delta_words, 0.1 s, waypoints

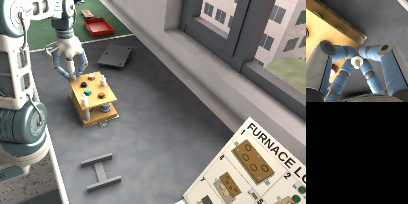R -279 551 797, 0 100 0, -34 0 94, 18, tips 0 -17 157, 17 0 157, 0 19 157, -19 0 157. Base. Camera 667, 4 64 76, 100 -6 0

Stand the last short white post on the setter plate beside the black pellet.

R down 1 cw 1 open 17t500491500i510500500m500508500r492500500 B500500500
